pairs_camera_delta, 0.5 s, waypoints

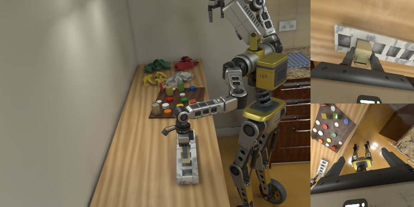R 406 -562 2011, 13 89 45, 74 -39 56, 110. L 143 232 1444, 13 88 45, 7 -46 89, 43. Base. Camera 974, -13 -88 -45

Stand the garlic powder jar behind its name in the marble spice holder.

R: position x=+0 y=+0 z=+0 | L: position x=+1 y=+10 z=+5 grip=-10 | base forward=+0 left=+0 turn_left=+0.0
